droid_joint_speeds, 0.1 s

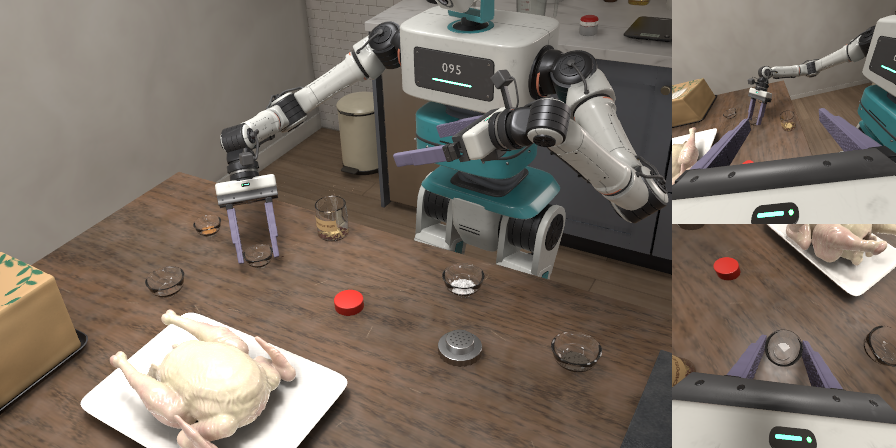R joints 52 40 -42 84 -106 69 -24, 627 -186 31, 41 49 -77, 77 -64 0, 64. L joints 54 45 -18 101 -61 86 -39, 441 123 291, 0 -92 -38, -100 1 -2, 128. Torso joints 389. Base. Camera 1397 788 892, -61 -58 -55, -64 76 -10

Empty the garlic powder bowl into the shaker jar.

[0.00, -0.01, -0.01, -0.02, -0.01, -0.01, -0.01, 0.31, 0.00, 0.00, 0.00, -0.01, 0.00, 0.00, 0.00, 0.00, 0.000, 0.000, 0.000, 0.00]
